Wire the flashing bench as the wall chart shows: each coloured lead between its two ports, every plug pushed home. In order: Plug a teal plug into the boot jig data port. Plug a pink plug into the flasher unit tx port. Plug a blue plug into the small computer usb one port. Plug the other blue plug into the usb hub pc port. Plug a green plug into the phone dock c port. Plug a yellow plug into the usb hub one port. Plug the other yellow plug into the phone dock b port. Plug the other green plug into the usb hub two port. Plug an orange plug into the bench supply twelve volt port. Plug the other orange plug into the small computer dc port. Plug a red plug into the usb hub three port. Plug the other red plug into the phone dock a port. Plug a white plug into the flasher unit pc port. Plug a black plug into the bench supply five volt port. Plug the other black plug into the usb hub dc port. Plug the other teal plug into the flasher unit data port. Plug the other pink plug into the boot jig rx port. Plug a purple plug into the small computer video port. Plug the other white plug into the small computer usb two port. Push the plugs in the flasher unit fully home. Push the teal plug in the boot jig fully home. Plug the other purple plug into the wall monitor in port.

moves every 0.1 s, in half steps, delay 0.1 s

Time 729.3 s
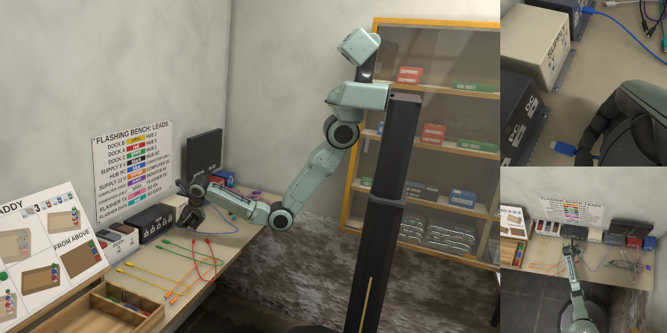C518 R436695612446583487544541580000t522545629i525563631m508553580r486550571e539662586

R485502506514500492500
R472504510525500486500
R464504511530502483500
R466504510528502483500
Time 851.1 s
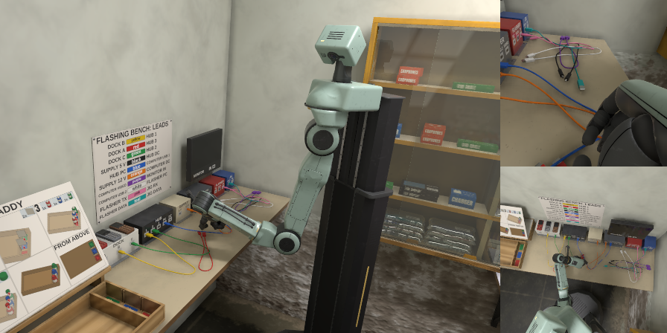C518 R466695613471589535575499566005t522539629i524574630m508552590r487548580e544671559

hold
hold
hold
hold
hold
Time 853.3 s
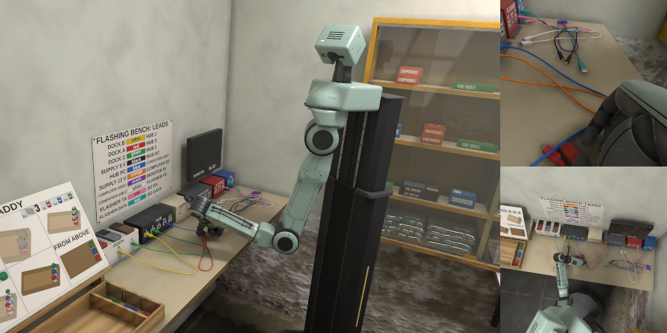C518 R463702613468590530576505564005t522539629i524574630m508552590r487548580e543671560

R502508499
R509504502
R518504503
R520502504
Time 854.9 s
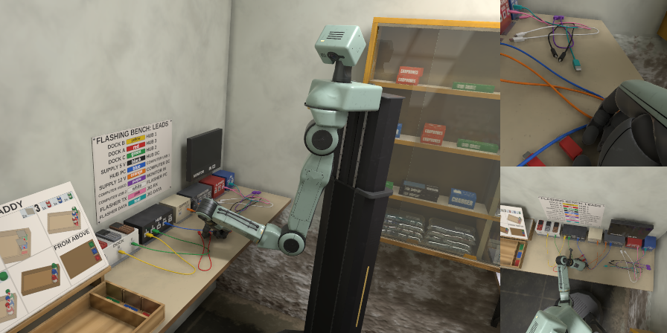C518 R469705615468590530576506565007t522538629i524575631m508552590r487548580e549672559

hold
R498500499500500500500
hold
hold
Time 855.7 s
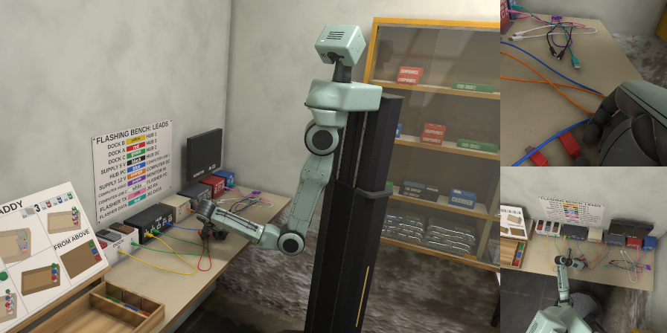C518 R468706614468590531577505564010t522536629i524577630m508552590r487548580e548671559

R500506500
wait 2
Ri499501502
R499502498
R499498498i499502502
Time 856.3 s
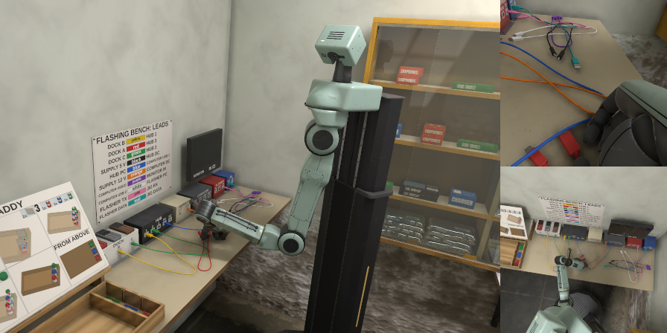C518 R468706614469590531577505564010t522536629i524576630m508552590r487548580e548671559

R498496499
R491496498
R487500498
R493508498i500499499
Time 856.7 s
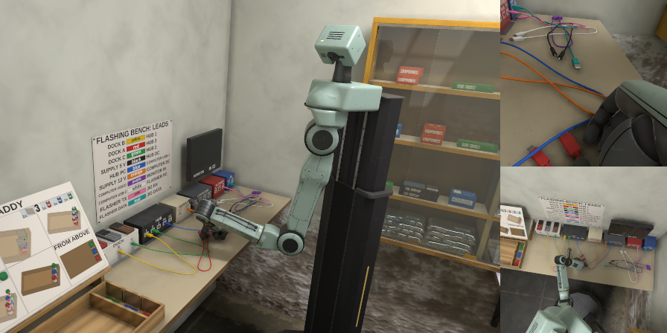C518 R468705613469590531577505564011t522535629i523578632m508552590r487548580e547671559

R498510501
R500508500
hold
hold
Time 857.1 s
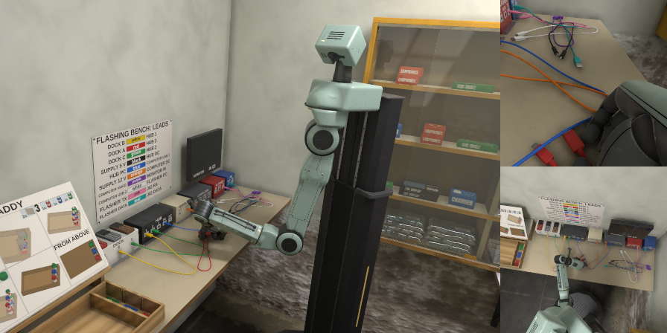C518 R467706613469590532577505563010t522535629i523577630m508552590r487548580e547671559

Rt500502500i500498501
Rt500505500i500496501
Rt500504500
Rt500503500i501496501
Ri501496501
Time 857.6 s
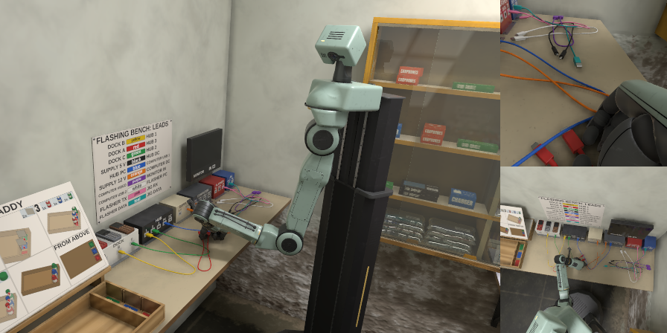C518 R467706613469590531577505564005t522539629i524573630m508552590r487548580e547671559

Rt500501500i501496501
Rt500502500i500496501
Rt500504500i500496500
Ri499501500
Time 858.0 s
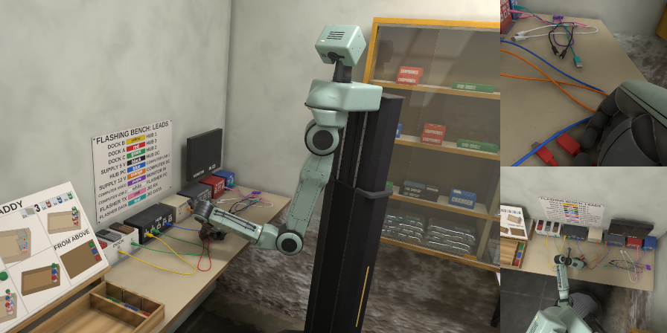C518 R467706613468590531577505564000t523541629i525568630m508552590r487548580e547671559

Rt499504500
Rt499504500
hold
Rt500503500
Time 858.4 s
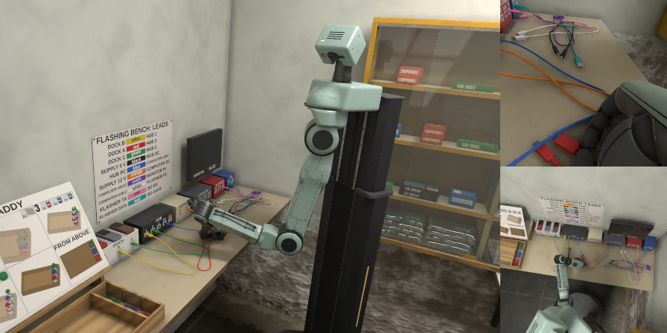C518 R466706613468590531577505564000t523546628i524569630m508552590r487548580e546671559

Rt500503500
Rt500503500
Rt500503500
Rt499503500
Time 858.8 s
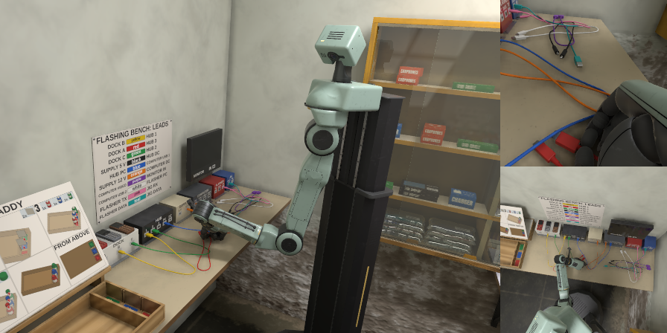C518 R466706613468590531577505564000t523549628i525569630m508552590r487548580e546671559

hold
Rt499499500i500501501
Rt500501499i500498500m500500498r500500498
Rm500499496r500500496
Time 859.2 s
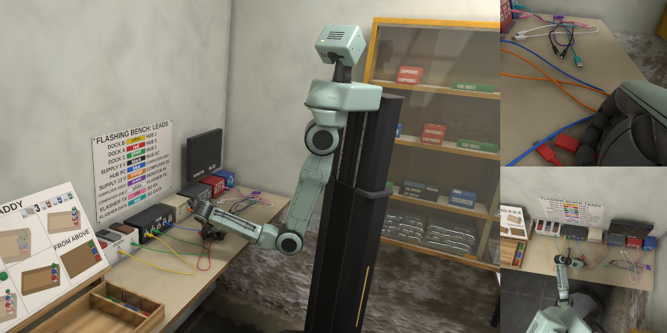C518 R466706613468590531577505564000t523550628i525569630m508552590r487548580e546671559

Rt500502499i500497500
Rt500503498i500497499m500500496r500500496
Rt500504498m500500496r500500497
Rm500500496r500500497
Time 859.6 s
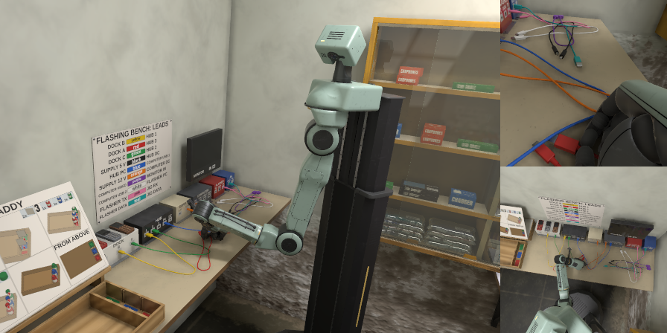C518 R467706613468590531577505564000t523549628i525568630m508552585r487549575e547671559

Rm500500496r500501497
hold
Rm500500496r500501497
hold
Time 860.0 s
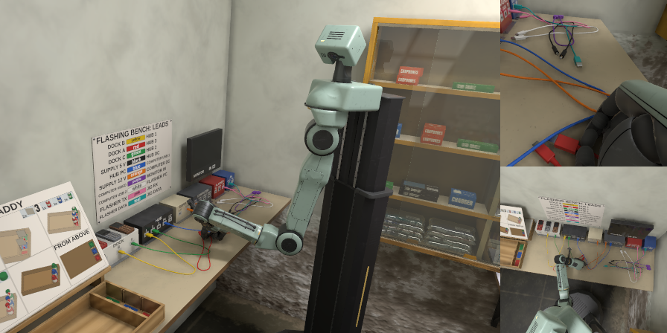C518 R467706613468590531577505564000t523549628i525568630m508552580r487549571e547671559

Rm500501497r500501497
hold
hold
R500502500m500502499r500501499
hold
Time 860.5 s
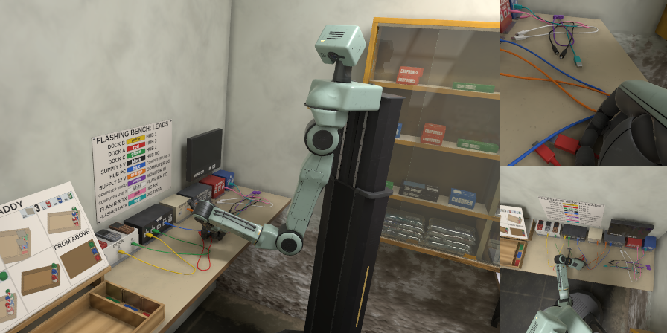C518 R467706613468590531577505564000t523549628i525568630m508553577r486551568e547671559

hold
R500498500
R501494498
R509494489
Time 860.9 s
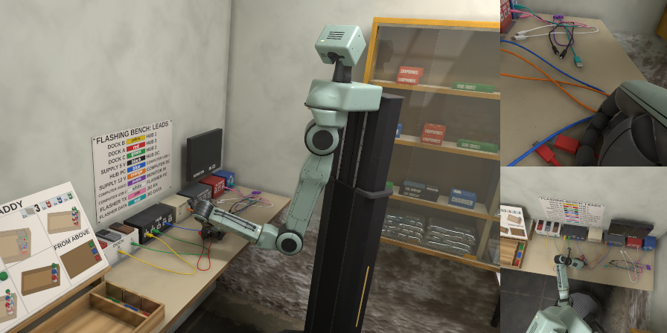C518 R466705613468590531577505564000t522550628i525568630m508554576r486551567e546671559

R517498478t500502499i500498499m500499501r500500501
R514494483t500501500i500499500m500499503r500499502
R505486494m500499504r500499503
R500474500r500499503
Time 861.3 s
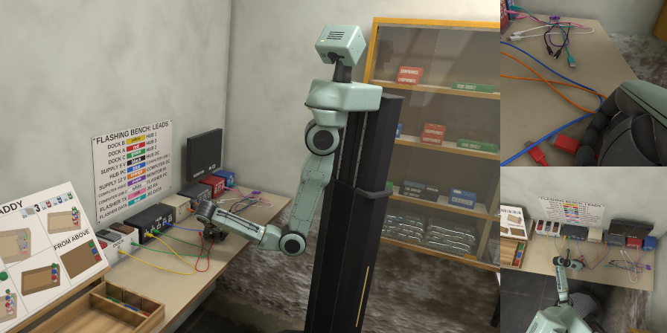C518 R469704610468590531577505564000t522550628i524568630m508553578r486551569e549672558

R498464501m500500502r500499503
R500474500m500500502
hold
hold
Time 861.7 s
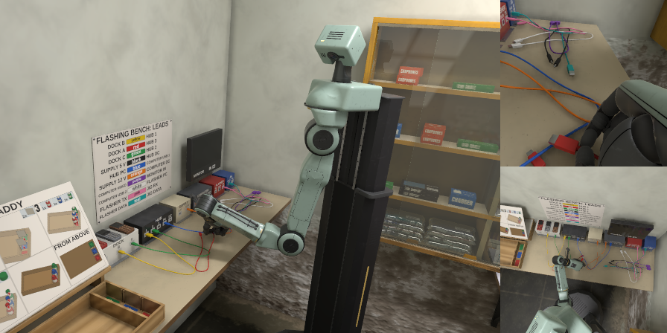C518 R469698610468590531577505564000t522550628i524568630m508553581r487550572e548671558

hold
R464482492502490499500
R428466484502478501500
R406472478502470501500t500502499i500498499
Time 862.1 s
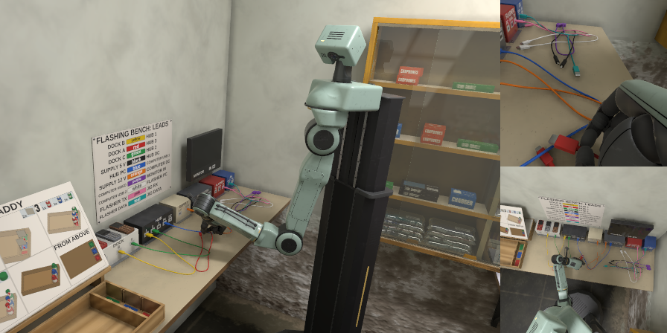C518 R464696609467589530573505568000t522550628i524568630m508553582r487550572e546671558

R396490475504468501500
R393498476505468503500t500503499i500497499m500500498r500501499
R394502481504468505500t501503498i501497498m500500497r500501498
R402510500502468506500t501504498i501496498m500500496r500501497
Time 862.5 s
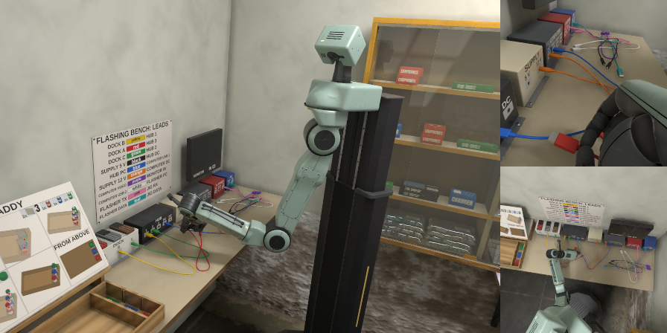C518 R441693603460588524556503583000t522550629i524568630m508553580r486550572e534668558

R417516516501470504500r500501497
R445514519501480504500m500501498
R472508510r500501498
R491502505m500501499
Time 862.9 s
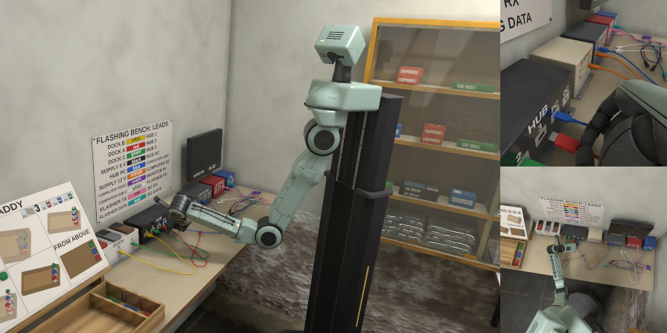C518 R425696605455587518540503591000t523550628i525568630m508554577r486551568e526666559

Rm500500499
Rt500502499i500498499m500499500r500499501
Rm500499502r500499503
Rm500499504r500499503
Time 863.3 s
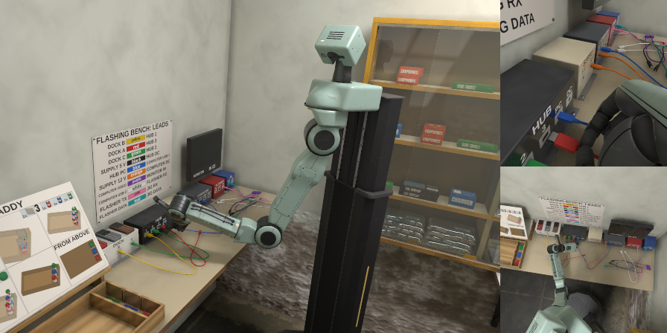C518 R425696605454587518540503591000t522550628i525568630m508554576r486551568e526666559

Rr500499503
R498500501496502493500m500500503r500499502
R493498504485502479500
R491496505482502476500
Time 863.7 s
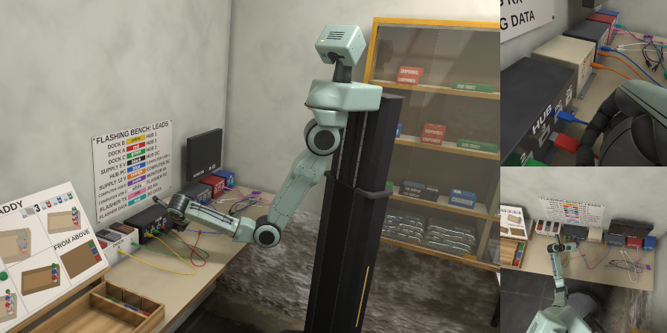C518 R425697605458589516541504591000t522550628i525568630m508553581r487550572e525665559

hold
R500500500497500497500r500500501
hold
Rm500500501
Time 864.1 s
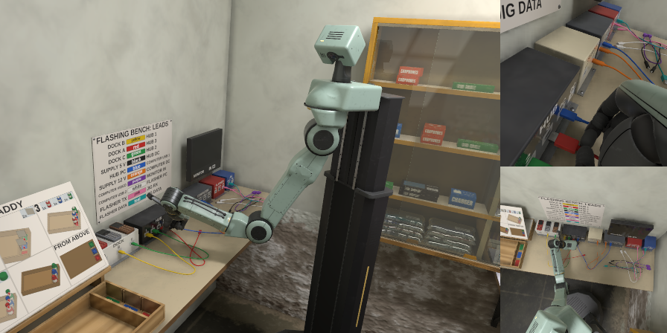C518 R424696605466593510542506591000t522550628i525568630m508553581r487550572e518662561

hold
hold
R501500502
R501500502
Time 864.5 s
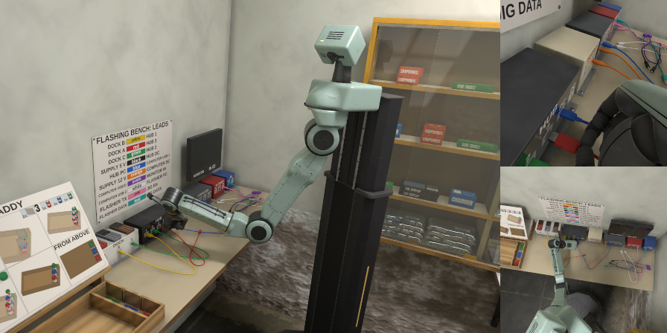C518 R424696605466593510542506591000t522550628i525568630m508553582r487550573e518662561

hold
hold
R498500501
R496498501498502499500
R492498502
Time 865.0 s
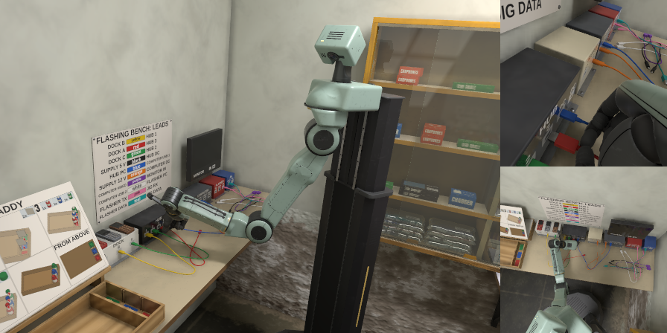C518 R424697606466593510542506591000t522550628i525568630m508553582r487550573e518662561

R489500505
R491502505
hold
Rm500500499r500500499
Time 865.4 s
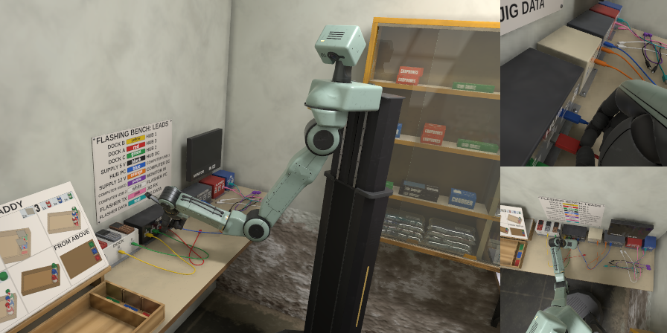C518 R422697606466594509543507590000t522550628i524568630m508553582r487550573e515661562

Rt501503498i501497498m500500498r500500498
Rt501504498i501496498m500500497
R492498502t501507497i501494497m500500497r500501498
R489498503502498499500t501508496i501492496m500501497r500501498
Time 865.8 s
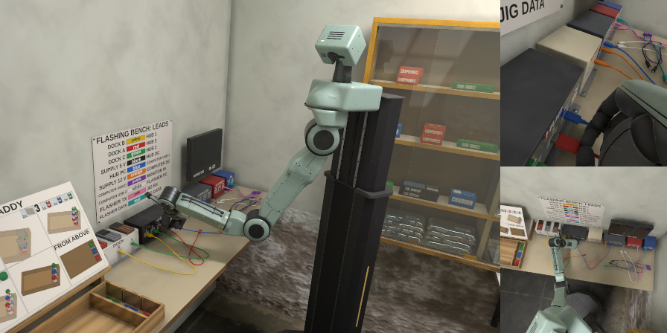C518 R422697606466594509543507590000t522550628i525568630m508553579r487550571e515661562

R485498505t502508496r500501498
R481498506502500499500m500501498r500501498
R477498507504500499500
R479500506
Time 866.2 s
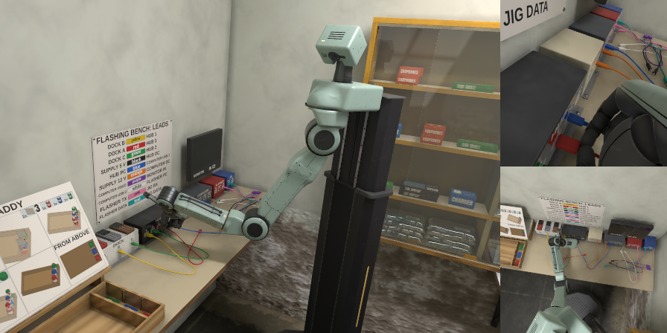C518 R421696607467594511543505590000t522550628i524569630m508554577r486551568e514660562

R481498506
hold
hold
R489500503
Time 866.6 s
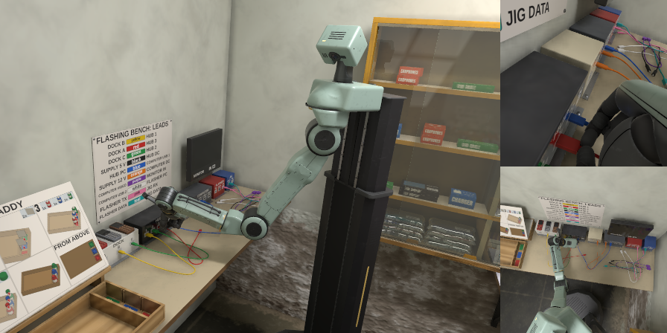C518 R420696607468594512544504590000t522550628i524569630m508554576r486552568e513659562

R496500501t501503497i501494497m500499503r500499502
Rt501496499i500500499m500498508r500499506
R498500501t501491501i500504500m499499508r500496509
R496500501t500490501i499505501m499500507r500497508
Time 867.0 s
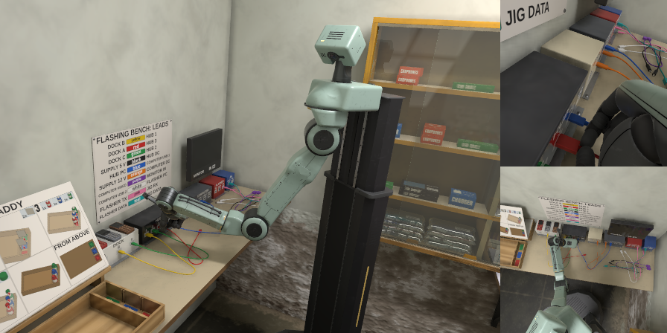C518 R421696607467594512543504590000t522548627i525568630m508553581r487550572e514660562

Ri499505501m500501504r500499506
Rt500497500
Ri499503501m500500503
R499500502
hold
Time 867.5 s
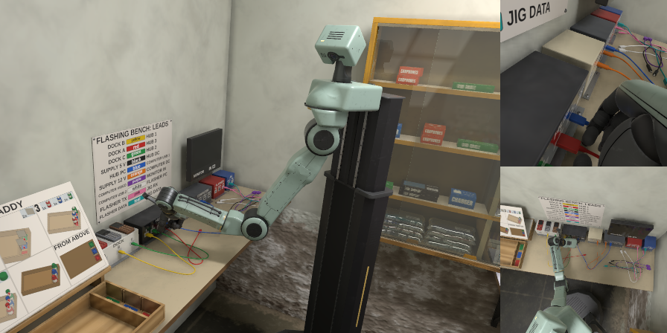C518 R420696607467594512543504590004t522540629i524573630m508553587r487549580e513660562

Ri500501501m500500501
Ri500499500
Ri500498500
hold
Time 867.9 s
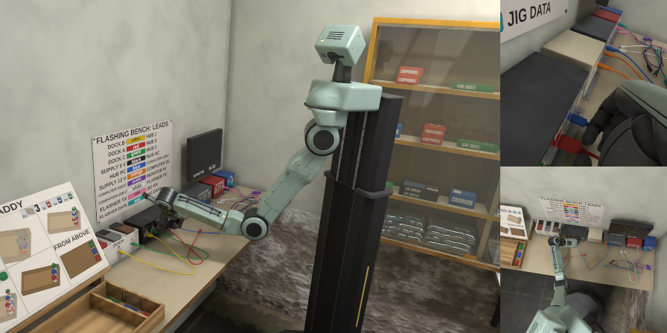C518 R420696607467594512543504590004t522540629i524574631m508553589r487549580e513660562

hold
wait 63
Rt500496500i500504500
Rt500493501i499507500
Rt500491501i499509500
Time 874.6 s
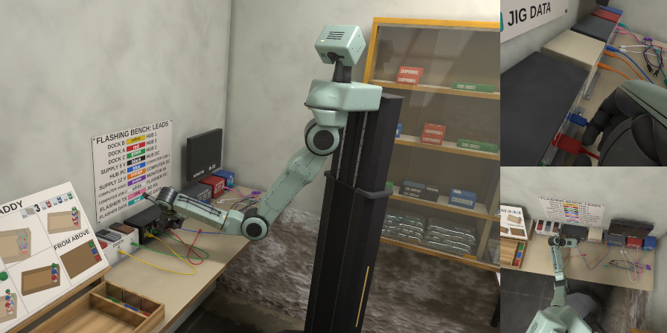C518 R420696607467594511543504590007t522538629i524574631m508553589r487549580e513660562

Ri499507500
Rt500497500i499505500
Rt500498499i500502499
R501492498i500500499
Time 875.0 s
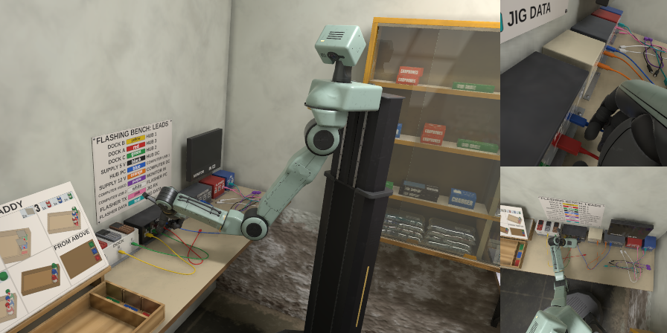C518 R420696607467594511543504590018t522531629i523583631m508553589r487549580e513660562

R503478497i500499500
R513464494
R524452489
R548464488502506501500t500501500
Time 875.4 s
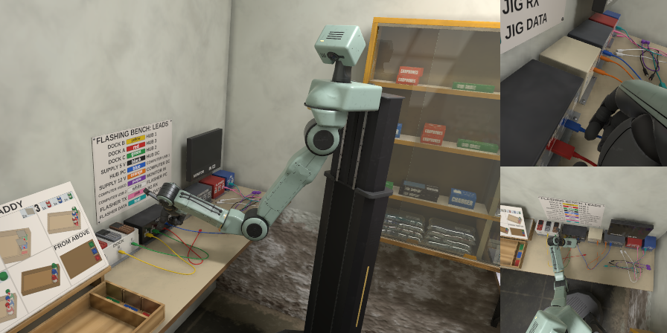C518 R422691606467594511543504590019t522530628i523582630m508553589r487549580e514660562

R580496495505520503500
R602520501507530504500
R609526503508532506500
R603532503507532504500
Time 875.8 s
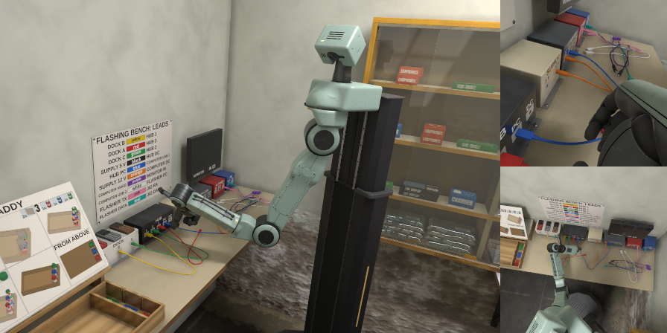C518 R440690606466592520556502583018t522531628i523582630m508553589r487549580e524665560

R590544502509532503500
R565540501507526502500
R531522499
hold
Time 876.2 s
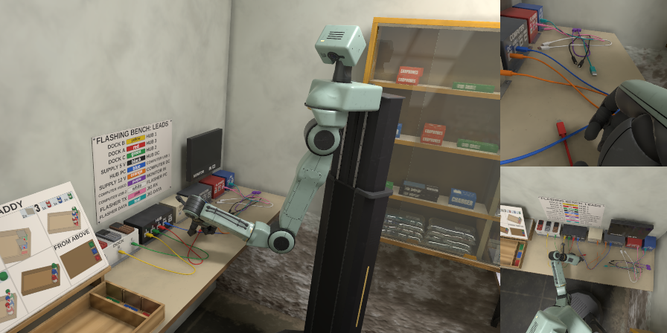C518 R457697607468590531571501570018t522531628i523582630m508553589r487549580e538670558

hold
hold
hold
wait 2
R500498500
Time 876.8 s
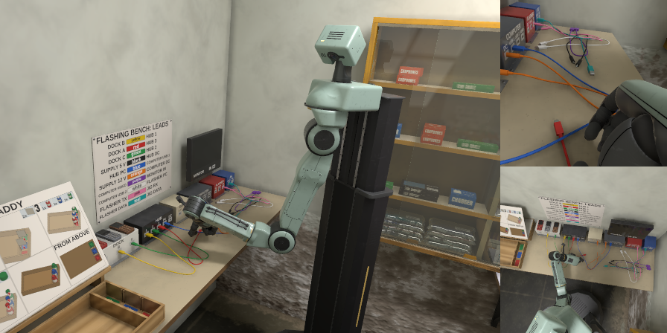C518 R457698607469590531571500570018t522531628i523582630m508553589r487549580e539670558

hold
hold
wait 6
R499504502
R490522516
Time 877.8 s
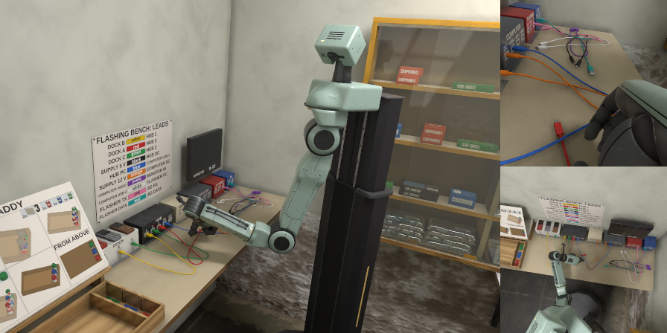C518 R457697607469590531571500570018t522531628i523582630m508553589r487549580e539670558

R480540525
R484542517
R493532506
R500516500
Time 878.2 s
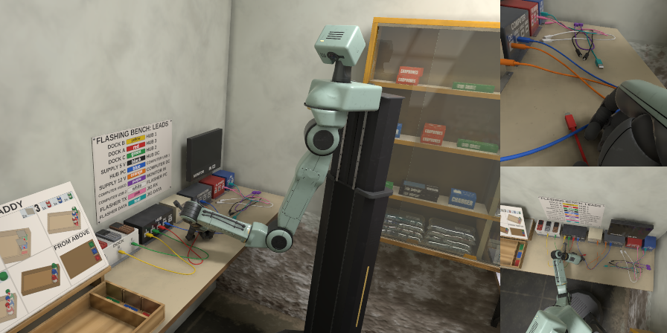C518 R454705611469590531571500570018t522531628i523582630m508553589r487549580e537669559

hold
hold
Rt499499501
Rt499500501i500499501
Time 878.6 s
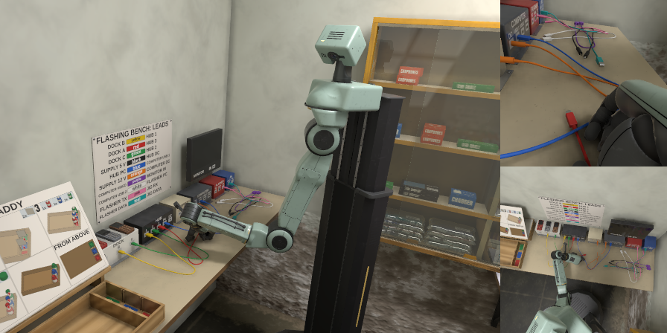C518 R454706611469590531571500570017t523531628i523582630m508553589r487549580e537669559

Rt499504501i500496501
hold
Rt499504500i500495500
Rt499503500i500495500
Ri500495500
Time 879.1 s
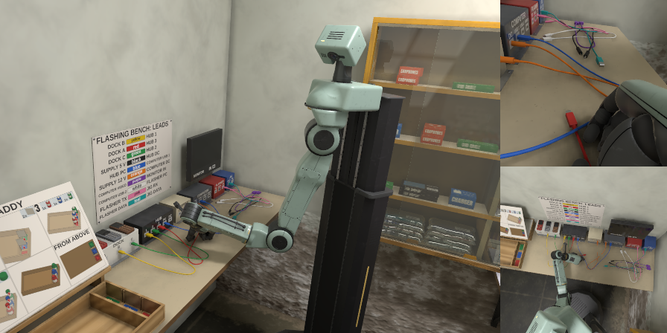C518 R454706611469590531571501570012t523534629i523577630m508553589r487549580e537669559

Rt499502500i500495500
Rt499503500i500495500
Rt499503500i500495500
Rt499503500i500495500
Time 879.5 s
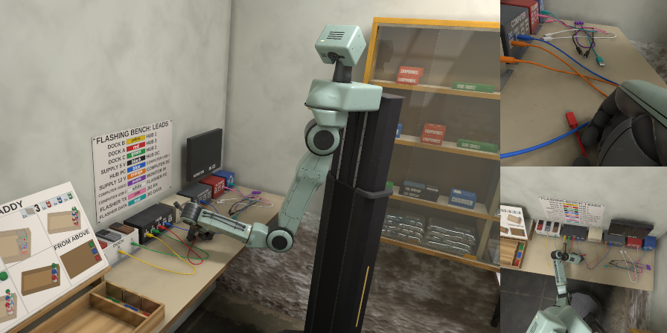C518 R454706611469590531571501570006t523537628i524571630m508553589r487549580e537669559

Rt499503500i500495500
Rt499503500i500495500
Rt499504501i500496501
Rt500504501i501496500
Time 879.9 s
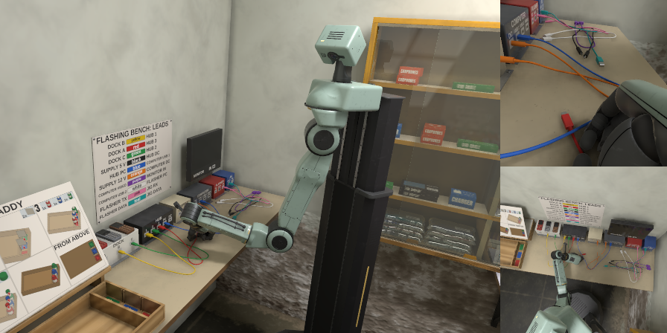C518 R454706611469590531571501570000t523540628i525566630m508553589r487549580e537669559

Rt500504501i501495500
Rt500504500i501495498
Rt499504500
Ri500498499
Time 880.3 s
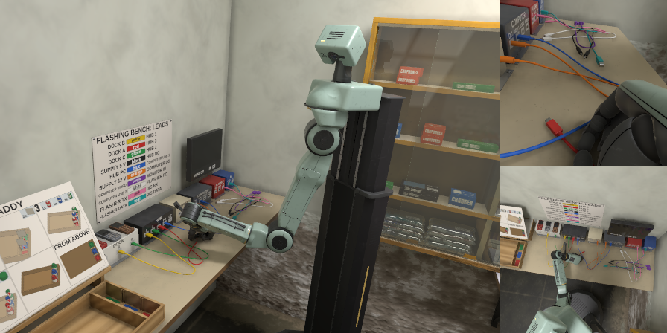C518 R454706611469590531571501570000t523544628i526561631m508553589r487549580e537669559

Rt499504501
Rt499500500i500499499
R502506501t500502499i501496497m500500499r500500499
Rt500504498i501494496m500500496r500500496
Rt500505498
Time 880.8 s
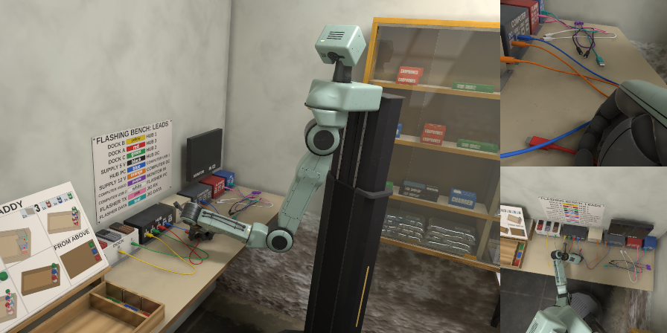C518 R454706611469590531571501570000t523545628i525561631m508553589r487549580e537669559

Rm500500496r500500496
Rm500500496r500500497
Rm500500496r500500497
Rm500500496r500501497
